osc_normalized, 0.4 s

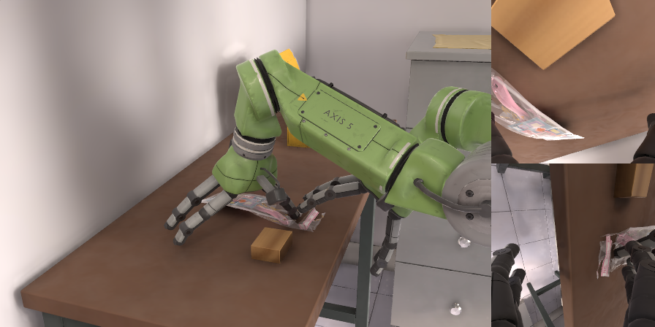R 520 114 773, 58 20 -79, 74 26 61, 126, tips 19 -74 146, 18 73 147, -18 74 147, -18 -74 147. L 654 226 788, 33 -4 -94, 32 95 7, 126, tips 18 101 127, 18 -103 128, -18 -103 128, -18 100 130. Base. Camera 138 773 1175, 62 -70 -35, -76 -65 -3

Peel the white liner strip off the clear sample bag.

[0.004, -0.007, -0.051, 0.000, 0.000, 0.000, -1.00, 0.000, 0.000, 0.000, 0.000, 0.000, 0.000, 0.000, 0.000, 0.000, 0.000, 0.000, 0.000, -0.002, -0.001, 0.002, 0.000, 0.000, 0.000, -1.00, 0.000, 0.000, 0.000, 0.000, 0.006, 0.001, 0.000, 0.000, 0.000, 0.000, 0.000, 0.000, 0.000, 0.000, 0.000]
